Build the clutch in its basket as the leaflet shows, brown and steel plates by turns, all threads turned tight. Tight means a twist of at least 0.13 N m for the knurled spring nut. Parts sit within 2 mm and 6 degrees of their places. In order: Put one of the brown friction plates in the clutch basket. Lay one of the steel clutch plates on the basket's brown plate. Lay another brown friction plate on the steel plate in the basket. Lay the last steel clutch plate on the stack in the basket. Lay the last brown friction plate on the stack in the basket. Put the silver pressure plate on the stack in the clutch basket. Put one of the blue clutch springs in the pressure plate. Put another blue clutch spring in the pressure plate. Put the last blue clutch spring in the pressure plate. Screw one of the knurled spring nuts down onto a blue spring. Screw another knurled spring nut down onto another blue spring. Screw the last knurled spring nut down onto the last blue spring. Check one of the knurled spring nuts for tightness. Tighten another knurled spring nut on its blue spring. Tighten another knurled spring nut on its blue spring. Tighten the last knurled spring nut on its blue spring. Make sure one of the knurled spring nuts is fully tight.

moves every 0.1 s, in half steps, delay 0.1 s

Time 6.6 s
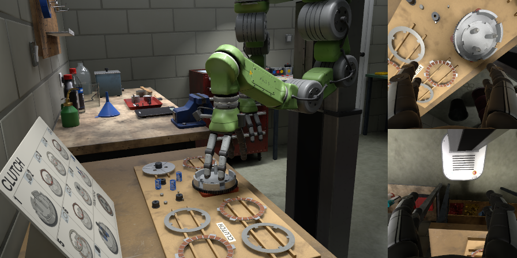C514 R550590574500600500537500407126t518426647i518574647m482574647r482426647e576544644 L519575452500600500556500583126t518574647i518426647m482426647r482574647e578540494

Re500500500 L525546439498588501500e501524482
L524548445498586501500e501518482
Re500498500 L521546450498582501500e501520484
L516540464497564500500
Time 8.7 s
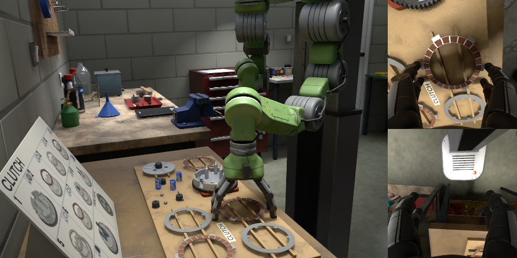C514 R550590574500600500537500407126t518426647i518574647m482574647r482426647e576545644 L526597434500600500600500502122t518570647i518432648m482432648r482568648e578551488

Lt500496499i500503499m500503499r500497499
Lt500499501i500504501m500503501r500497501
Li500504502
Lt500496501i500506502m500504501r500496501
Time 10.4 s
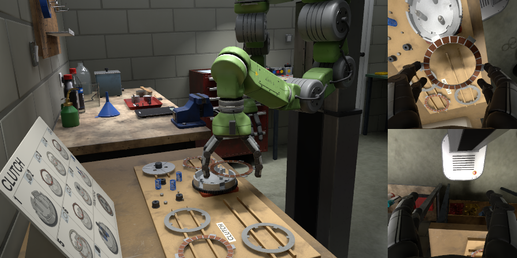C514 R550590574500600500537500407126t518426647i518574647m482574647r482426647e576545644 L520573449500600499600500492119t518568646i518433646m482438647r482562647e578536493

L459508600503518500500
L466556585503516500500
L480584554
L490584527503504500500e510544510
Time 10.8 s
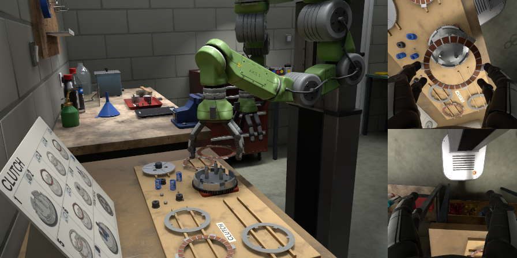C514 R550590574500600500537500407126t518426647i518574647m482574647r482426647e576545644 L512573469500600499598500480119t518568646i518433646m482438647r482562647e578536499

L498558507501502502500
L501530502
hold
L503502500
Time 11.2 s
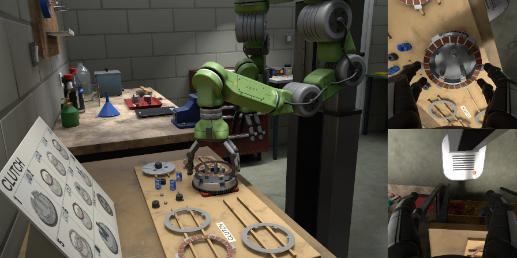C514 R550590574500600500537500407126t518426647i518574647m482574647r482426647e576545644 L510585472500600500598500478119t518568646i518433646m482438647r482562647e579543500

hold
hold
L502510499
L503520500500502500500
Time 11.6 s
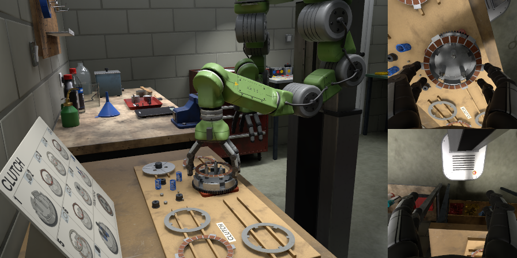C514 R550590574500600500537500407126t518426647i518574647m482574647r482426647e576545644 L510586472500600500598500478119t518568646i518433646m482438647r482562647e580543500

L503524500
L503522500
L500520500
L500520500t500497501i500504501
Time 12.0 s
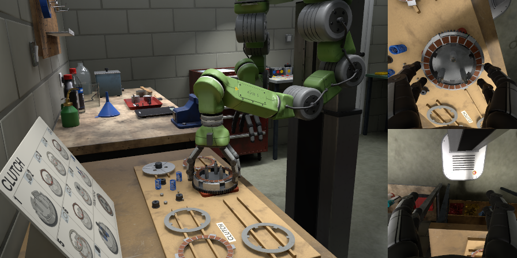C514 R550590574500600500537500407126t518426647i518574647m482574647r482426647e576545644 L511590472500600500597500477119t518568646i518433646m482438647r482562647e580545500

Lt500499500i500501500
L503504500t500501500i500499500m500499500r500501500
Lt500502500i500499500m500498500r500502500
Lt500502500i500498500m500497500r500503500
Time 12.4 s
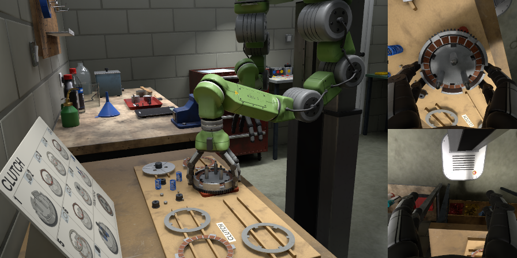C514 R550590574500600500537500407126t518426647i518574647m482574647r482426647e576545644 L511593472500600500597500477120t518568646i518432646m482438647r482562647e580547500

Lt500503500i500498500m500497500r500503500
Lt500505500i500495500m500493500r500507500
Lm500492500r500508500
hold
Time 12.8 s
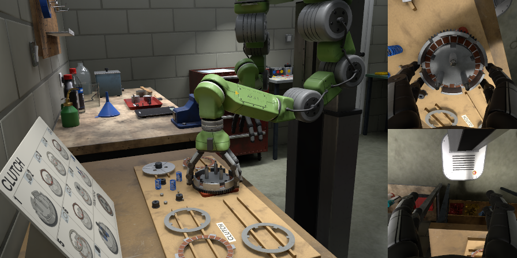C514 R550590574500600500537500407126t518426647i518574647m482574647r482426647e576545644 L511593472500600500597500477126t518573646i518428646m482432647r482569647e581547500

Lm500497499r500503499
hold
Lt500499500m500499499
Li500500501m500499500r500501500
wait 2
L500478497t500494500i500506500m500505500r500495500
L498456491500498500500i500505500
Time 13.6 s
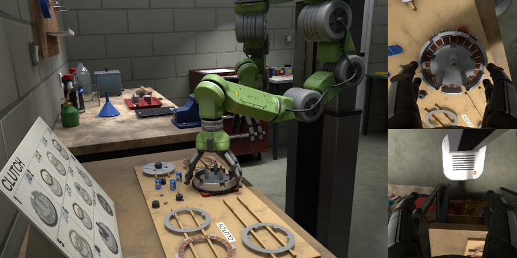C514 R550590574500600500537500407126t518426647i518574647m482574647r482426647e576545644 L511593472500600500597500477126t518574646i518426647m482426647r482574647e581547500

L486450461500496500500t500495500m500504500r500496500
L473460426500494500500t500499500m500501500
L463478398500492500500t500499501i500503501m500503501r500497501
L458498389500490500500t500500501i500502500m500502500r500498500
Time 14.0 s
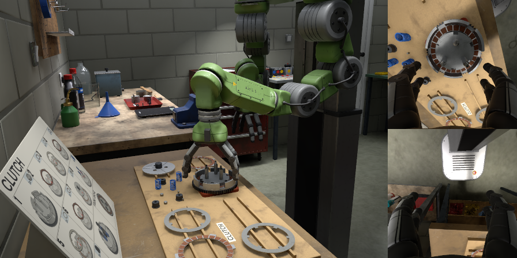C514 R550590574500600500537500407126t518426647i518574647m482574647r482426647e576545644 L508584465500600500598500479121t518568647i518431647m482431647r482569647e575542496

L456510386500490500500t500499501i500504501m500503501r500496501
L457516388498490501500t500499500m500502500
L461522390498490501500t500500499i500501500m500501500r500499500
L463528396497490502500t500499500i500502500m500502500r500498500
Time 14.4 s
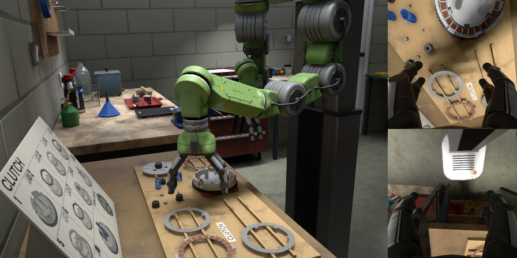C514 R550590574500600500537500407126t518426647i518574647m482574647r482426647e576545644 L498585442501600501599499486117t518567648i518434648m482434648r482566648e561538483

L471528417t500500499i500499499m500499499r500501499
L481524444497496502500r500502499
L490514473
L497506492
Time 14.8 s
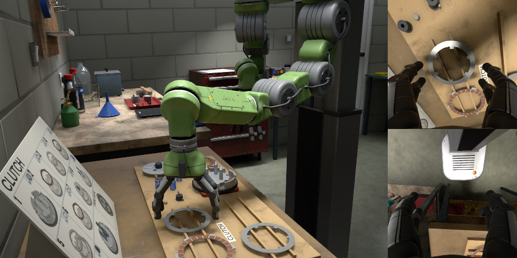C514 R550590574500600500537500407126t518426647i518574647m482574647r482426647e576545644 L492591425501600501600500491116t518566647i518434647m482435647r482566647e552535472

L501500502
hold
hold
hold
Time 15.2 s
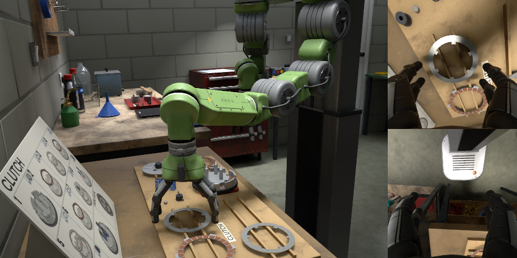C514 R550590574500600500537500407126t518426647i518574647m482574647r482426647e575545644 L492592423500600500600500492117t518567646i518434647m482434647r482567647e552535471

hold
L500500503
hold
hold
hold
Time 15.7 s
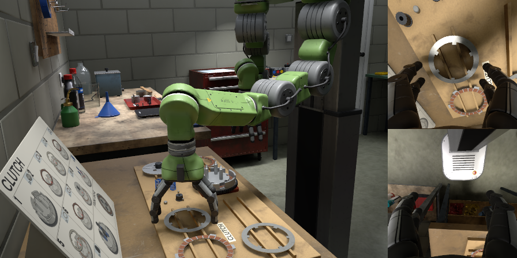C514 R550590574500600500537500407126t518426647i518574647m482574647r482426647e576545644 L491592424500600500600500492117t518567646i518434647m482434647r482567647e552535471

L503510500
L506522501
L504526502
L504520502
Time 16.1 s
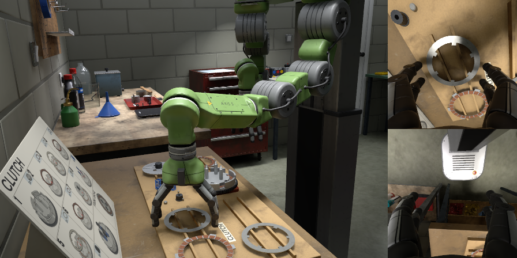C514 R550590574500600500537500407126t518426647i518574647m482574647r482426647e576545644 L492595424500600500600500492117t518567646i518434647m482434647r482567647e552536471

L501510502
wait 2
Lt500496500i500503500m500503500r500497500
Lt500494500i500505500m500505500r500495500
Lm500505500
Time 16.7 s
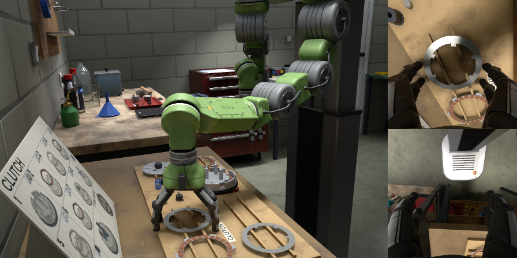C514 R550590574500600500537500407126t518426647i518574647m482574647r482426647e576545644 L492597424500600500600500492116t518566646i518434647m482434647r482566647e552538472

Lt500497500i500504500m500505500r500495500
Lt500502500i500501500m500501500r500499500
Lt500500501i500505501m500504501r500496501
Lt500499501r500498501
Lt500496501i500506501m500505501r500495501
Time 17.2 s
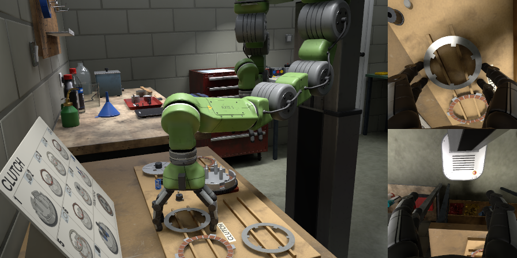C514 R550590574500600500537500407126t518426647i518574647m482574647r482426647e576545644 L492597424500600500600500492108t518563646i518438647m482440647r482561647e552537472

hold
Lm500503500
hold
L501496502
L502478503
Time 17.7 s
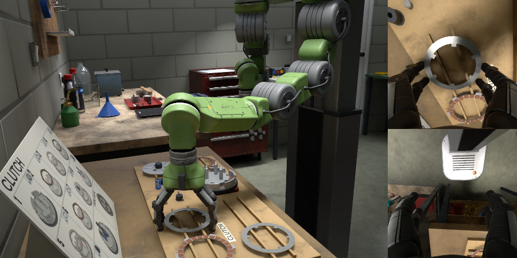C514 R550590574500600500537500407126t518426647i518574647m482574647r482426647e576545644 L492597424500600500600500492106t518562647i518440647m482443647r482559647e552537472

L505454511
L514434537500504500500
L525426568500506500500
L536434593500508500500e539502556
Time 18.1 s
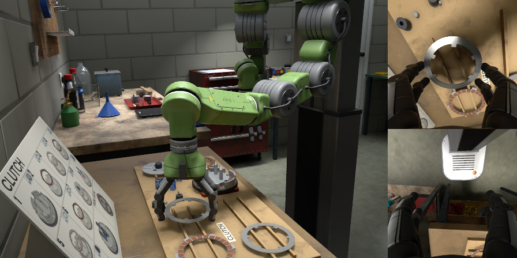C514 R550590574500600500537500407126t518426647i518574647m482574647r482426647e576545644 L493589427500600500600500491106t518562647i518440647m482444647r482557648e554536474

L541450606502510499500
L543466612502510499500
L543478612502510499500
L544488614503510498500
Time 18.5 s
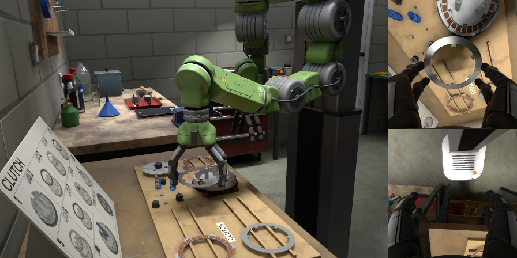C514 R550590574500600500537500407126t518426647i518574647m482574647r482426647e576545644 L501579447499600499599501485106t518562647i518440647m482444647r482557648e564537487

L542494611503510498500
L533502590500508497500
L525510564502506499500
L514510532
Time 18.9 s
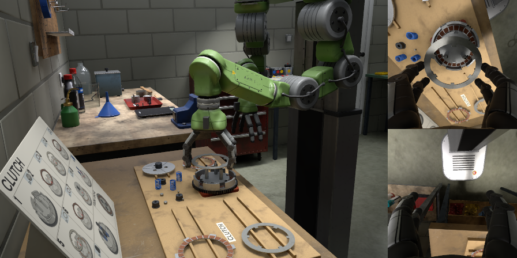C514 R550590574500600500537500407126t518426647i518574647m482574647r482426647e576545644 L509577468500600499598500478106t518562647i518440647m482444647r482557648e577537498

L505504511
hold
hold
hold
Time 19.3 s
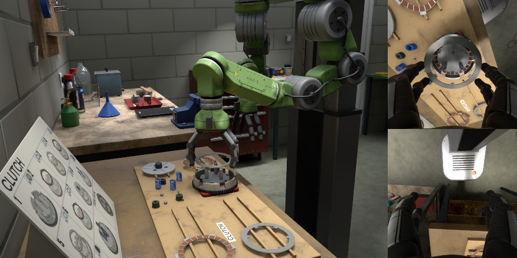C514 R550590574500600500537500407126t518426647i518574647m482574647r482426647e576545644 L510578473500600500597500477106t518562647i518440647m482444647r482557648e579537500

hold
L501516502
L501536502
L502548499
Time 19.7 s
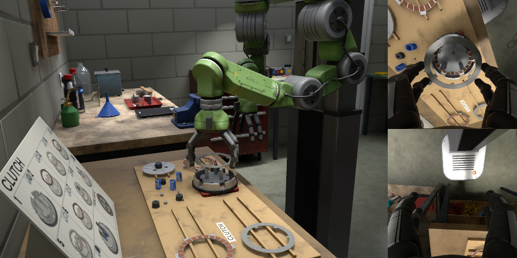C514 R550590574500600500537500407126t518426647i518574647m482574647r482426647e576545644 L510579473500600500597500477106t518562647i518440647m482444647r482557648e579538500

L502546499
L502536499
L501526502
L501518502
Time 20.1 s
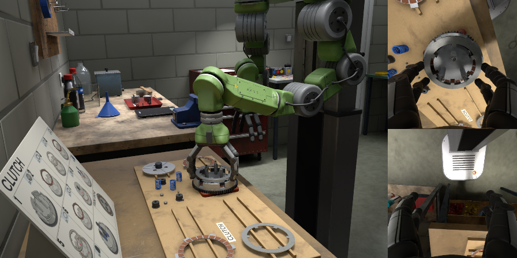C514 R550590574500600500537500407126t518426647i518574647m482574647r482426647e576545644 L510589473500600500597500477106t518562647i518440647m482444647r482557647e580543500

L501518502t500498500i500503500r500497500
Lt500499500i500501500r500499500
Lt500501500i500499500m500500501r500500501
Lt500501500i500499500m500499500r500501500
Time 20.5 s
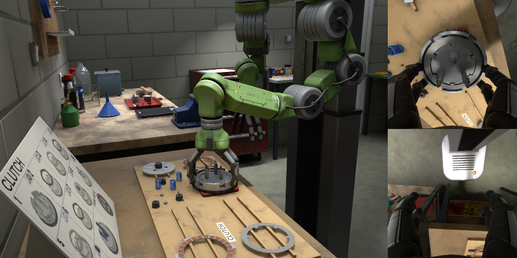C514 R550590574500600500537500407126t518426647i518574647m482574647r482426647e576545644 L510592472500600500597500477107t518562647i518440647m482443647r482558647e580545500

Lt500502500i500498500m500498500r500502500
Lt500503500i500497500m500497500r500502500
Lt500505500i500494500m500493500r500505500
Lt501505500i500494500m500493500r500505500
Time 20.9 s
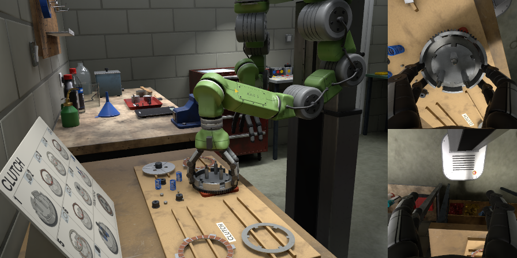C514 R550590574500600500537500407126t518426647i518574647m482574647r482426647e576545644 L510592472500600500597500477111t518564647i518438647m482441647r482561647e581545500

Li500495500m500494500r500504500
Lt501500500i500499500m500497499
Lt500498500i500501500r500501499
Li500502500
hold
Lt500499500r500501500
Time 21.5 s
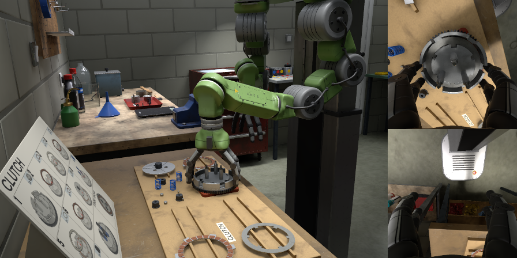C514 R550590574500600500537500407126t518426647i518574647m482574647r482426647e576545644 L510592473500600500597500477118t519568646i518433647m482434646r482566646e581545500

Lt500499500
L500496500t500501500i500497500m500497500r500503500
L501480502500498500500t499507500i500493500m500492500r500507500
L500462507500494500500t499508500i500493500m500493500
L495452534500482500500t500505500
L489454565500470500500e499474513
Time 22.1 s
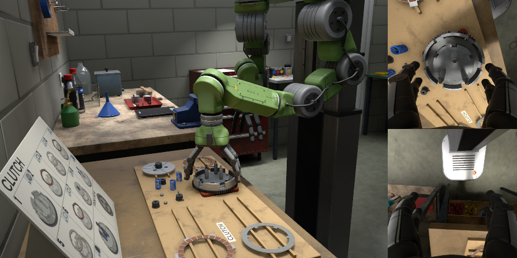C514 R550590574500600500537500407126t518426647i518574647m482574647r482426647e576545644 L510588473500600500598500479126t518573646i518427647m482427646r482573646e580543500

L484472593500460500500e500486517
L484492606502456499500t500499500e499496518
L482510610502454499500e496502518
L482518610502454499500e493502518
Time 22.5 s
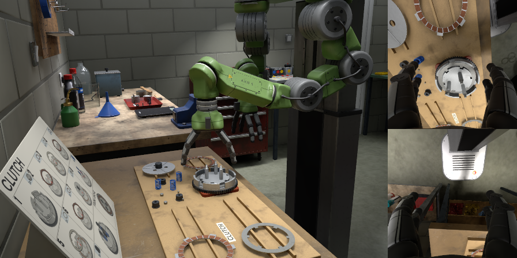C514 R550590574500600500537500407126t518426647i518574647m482574647r482426647e576544644 L507582490500600499600500504126t518574646i518426647m482426646r482574646e581539504

L481528606500454500500
L484536596501458502500
L488538568501470502500
L494532539503482500500
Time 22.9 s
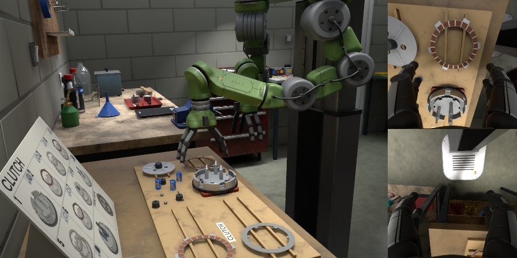C514 R550590574500600500537500407126t518426647i518574647m482574647r482426647e576544644 L504587512501600499594500535126t518574646i518426647m482426646r482574646e579540508

L499518516503492500500
L501506504
hold
hold
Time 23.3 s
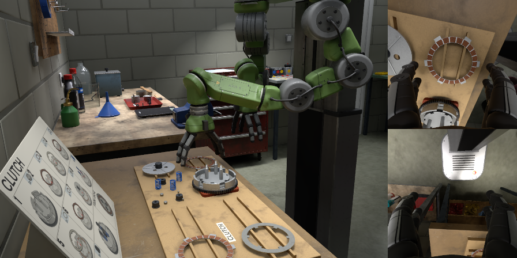C514 R550590574500600500537500407126t518426647i518574647m482574647r482426647e576544644 L503592517501600500590500543126t518574646i518426647m482426646r482574646e578541509

hold
hold
L500500497
hold
hold
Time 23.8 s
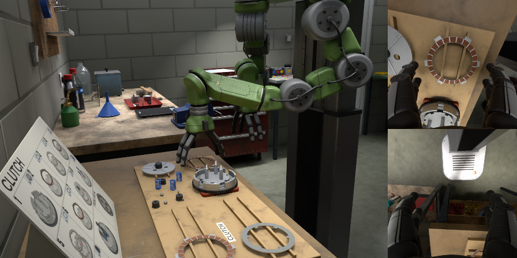C514 R550590574500600500537500407126t518426647i518574647m482574647r482426647e576544644 L503592517500600500590500543126t518574646i518426647m482426646r482574646e578541509

hold
L503510498t500498501i500503501m500503501r500497501
L503522498500498500500t500497502i500504502m500505502r500495502
L503526498t500499501i500502501m500502501r500498501
L502518499t500498500i500503501m500503501r500497501
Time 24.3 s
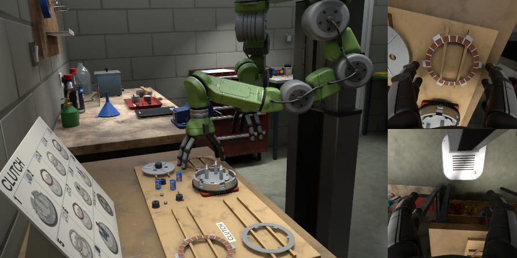C514 R550590574500600500537500407126t518426647i518574647m482574647r482426647e576544644 L503595517501600500590499544126t518572648i518428648m482429647r482571647e579542508

L502510499
Lt500499500
Lt500499500
Li500501500m500501500r500499500
hold
Lm500501500r500499500
Lt500499500i500501500m500501500r500499500
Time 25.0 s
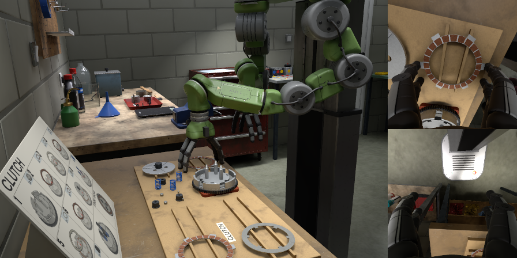C514 R550590574500600500537500407126t518426647i518574647m482574647r482426647e576544644 L503597517501600500590500544121t518569648i518431648m482433648r482567648e579543508

hold
Li500501500m500501500
Li500501500r500499500
Lt500499500
Li500502500m500501500
hold
Lt500499500
L502496499t500498500r500499500
L500478497m500501500
L502454493i500502500
L507426475500494500500i500503500e502478496
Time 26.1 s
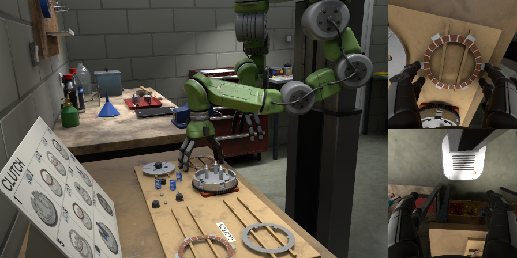C514 R550590574500600500537500407126t518426647i518574647m482574647r482426647e576544644 L503595516501600500590499544120t518568647i518432648m482434648r482566648e579542508

L514408455500488500500e501480492
L521404435500484500500m500501500r500499500e503478488
L526412421500480500500t500497501
L526430414500478500500e504474485
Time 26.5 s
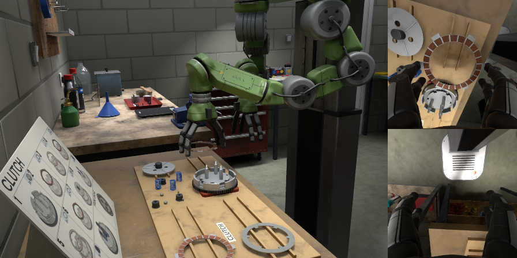C514 R550590574500600500537500407126t518426647i518574647m482574647r482426647e576544644 L505578509500600500587500550120t518568647i518433647m482435648r482565648e579538507

L517460438499486498500i500503501
L506486471
L501498494499498498500
L503502500
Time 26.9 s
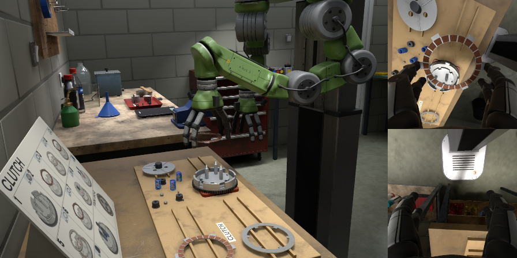C514 R550590574500600500537500407126t518426647i518574647m482574647r482426647e576544644 L509569496499600500582500558119t518568647i518432647m482436648r482564648e580534505

hold
hold
L510506470500494500500
L519514439500486500500
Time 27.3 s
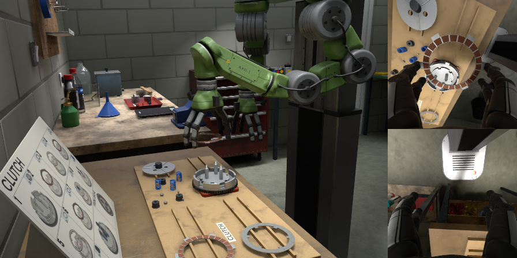C514 R550590574500600500537500407126t518426647i518574647m482574647r482426647e576544644 L509569496500600500581500558119t518568647i518432647m482436648r482564648e580534505

L528518410500478500500
L530520399498476501500e505522484
L524544418497480500500
Re500502500 L515568449497488500500e505548494
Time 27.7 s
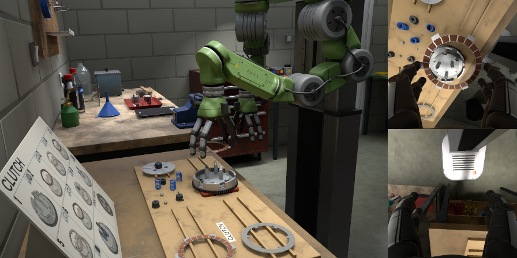C514 R550590574500600500537500407126t518426647i518574647m482574647r482426647e576545644 L513572480500600500573500569119t518568647i518432647m482436648r482564648e582537502

L508566477e510534500
L503548490500498500500e510518503
L502524499
hold
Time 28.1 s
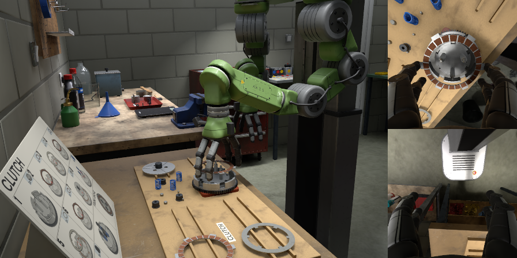C514 R550590574500600500537500407126t518426647i518574647m482574647r482426647e576545644 L515585473500600500569500573119t518568647i518432647m482436648r482564648e583544501

L503498500498500501500
hold
L500500500
L500500500
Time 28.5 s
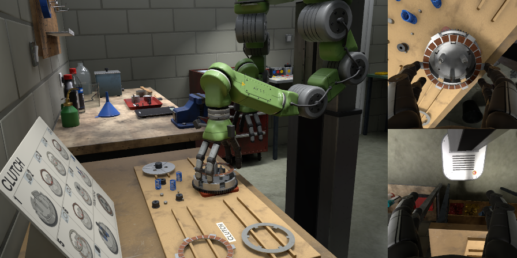C514 R550590574500600500537500407126t518426647i518574647m482574647r482426647e576545644 L515586473500600499568500573119t518568647i518432647m482436648r482564648e584544501

L500502500
L501510502
L500518503
L500522503
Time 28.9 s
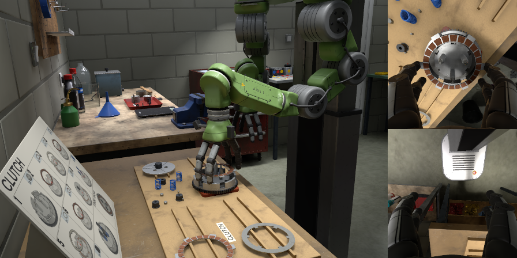C514 R550590574500600500537500407126t518426647i518574647m482574647r482426647e576545644 L515587473500600499568500573119t518568647i518432647m482436648r482564648e584545501

L500522500
L500520500
L502518499t500499500
Li500501500
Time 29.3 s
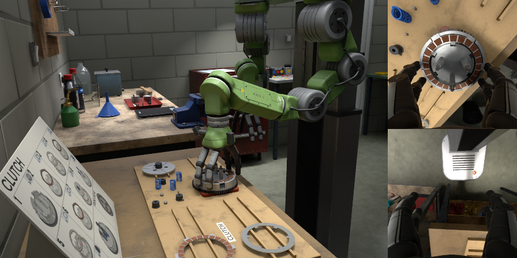C514 R550590574500600500537500407126t518426647i518574647m482574647r482426647e576545644 L515591473500600499568500573119t518568647i518432647m482436648r482564648e584547502

Lt500501500i500499500
Lt500501500i500498500m500498500r500502500
Lt500502500i500498500m500497500r500503500
Lt500503500i500497500m500496500r500504500
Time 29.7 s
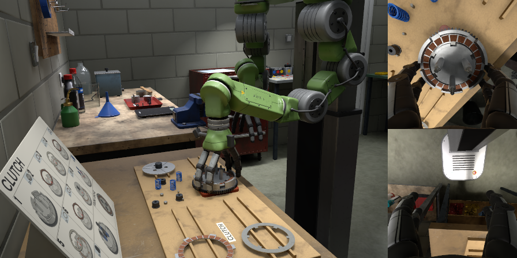C514 R550590574500600500537500407126t518426647i518574647m482574647r482426647e576545644 L515592473500600499568500573122t518569647i518431647m482436648r482565648e584548502

Lt500505500i500497500m500496500r500503500
Li500497500m500496499r500504499
Lm500496499r500504499
Lm500496499r500504499
Lr500503499
L500500500
hold
